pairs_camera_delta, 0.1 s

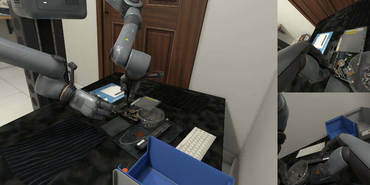R -97 54 601, 69 28 67, 55 40 -73, 8, tips 17 29 123, 25 64 125, 6 44 75, -13 40 67. L -39 22 733, -15 87 46, 27 49 -83, 7, tips 16 -34 123, 24 -57 124, 6 -59 124, -14 -43 56. Base. Camera 960, 7 -90 -44

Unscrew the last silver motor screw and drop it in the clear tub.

R: grip=-1 thumb thumb_x=-1 thumb_y=+0 thumb_z=+0 index index_x=+0 index_y=+0 index_z=+0 middle middle_x=+0 middle_y=+0 middle_z=+0 ring ring_x=+0 ring_y=+0 ring_z=+0 | L: position x=+0 y=-2 z=-1 grip=-7 thumb thumb_x=+5 thumb_y=-35 thumb_z=-17 index index_x=-1 index_y=+18 index_z=-8 middle middle_x=+0 middle_y=+20 middle_z=-12 ring ring_x=+0 ring_y=+0 ring_z=+0 | base forward=+0 left=+0 turn_left=+0.0
